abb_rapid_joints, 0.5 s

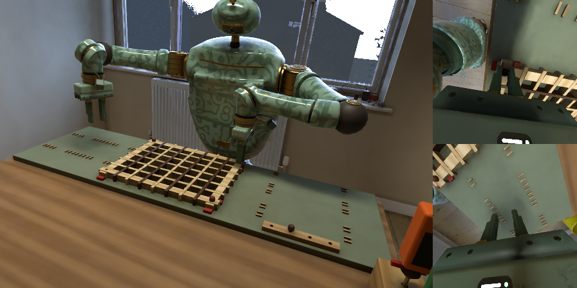R joints 116 71 -93 112 -123 116 -67, 480 -359 905, 0 0 -100, 93 -36 0, 30. L joints 97 40 -89 137 119 -112 43, 368 131 826, 0 0 -100, 100 0 0, 14. Torso joints 187. Base. Camera 1194 332 1231, -87 -30 -39, -36 93 8
T_ROB_R: MoveAbsJ [115.7,71.0,-92.6,112.3,-123.5,116.4,-66.6], vmax, fine, tool0;
T_ROB_R: g_MoveTo 29.8;
T_ROB_L: MoveAbsJ [97.5,40.1,-88.5,137.0,119.3,-112.4,43.4], vmax, fine, tool0;
T_ROB_L: g_MoveTo 13.5;
Set_torso [187.4];
Set_base [0.0,0.0,0.0];

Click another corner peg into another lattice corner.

T_ROB_R: MoveAbsJ [115.8,71.0,-92.6,112.3,-123.5,116.5,-66.6], vmax, fine, tool0;
T_ROB_L: MoveAbsJ [97.9,40.2,-88.5,137.3,119.7,-112.3,43.6], vmax, fine, tool0;
T_ROB_L: g_MoveTo 24.5;
Set_base [0.0,-0.1,0.0];
